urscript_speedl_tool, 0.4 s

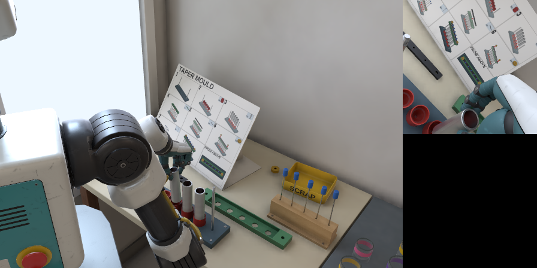R -68 793 959, 8 99 -7, 49 2 87, 21, tips 15 29 124, 25 66 125, 6 65 125, -10 43 55, -22 42 51. Base. Camera 1729, 1 56 83, 100 -1 0

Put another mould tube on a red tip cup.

speedl(in_tool([0.006, 0.001, 0.018, -0.03, -0.02, 0.00]), a=5)
rq_move(238)
set_thumb([0.000, 0.000, 0.000])
set_index([0.000, 0.000, 0.000])
set_middle([0.000, 0.000, 0.000])
set_ring([0.000, 0.000, 0.000])
set_little([0.000, 0.000, 0.000])
set_base([0.000, 0.000, 0.000])
